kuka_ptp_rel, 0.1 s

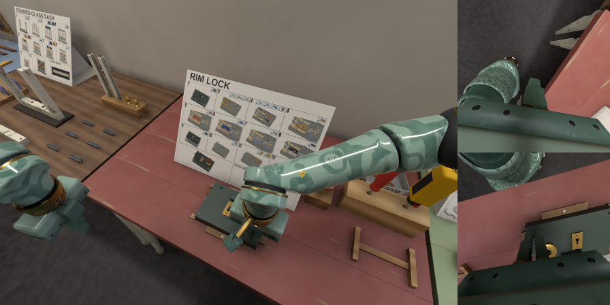R joints 92 22 -112 117 -133 85 -78, 358 -61 52, 0 0 -100, 46 89 0, 8. L joints 76 77 -87 129 -135 93 -77, 358 333 98, 0 0 -100, 98 -21 0, 0. Torso joints 291. Base. Head 0 48. Camera 164 0 565, 67 0 -74, 0 -100 0

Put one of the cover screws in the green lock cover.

R: PTP_REL {A1 -0.25, A2 0.11, A3 -0.22, A4 -0.13, A5 -0.25, A6 -0.26, A7 0.01}
R: GRIP(0.0)
L: GRIP(0.2)
